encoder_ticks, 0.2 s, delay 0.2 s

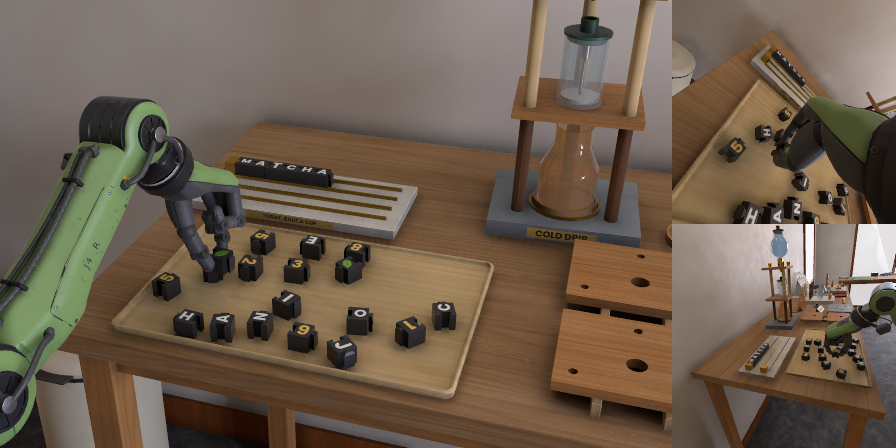R joints 1 7 126 -89 -8, 453 -209 60, 2 -21 -98, 99 11 0, 8, tips 15 30 124, 16 64 125, 6 44 68, -10 40 60. Torso joints 682. Base. Camera -245 -778 596, 76 44 -49, 50 -87 0
2054,2130,3485,1038,1958,8,15,30,124,16,64,125,6,44,68,-10,40,60,682,0,0,2048

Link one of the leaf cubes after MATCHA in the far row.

2256,2103,3240,1083,1911,0,16,46,119,18,49,120,6,44,64,-10,41,57,682,0,0,2048
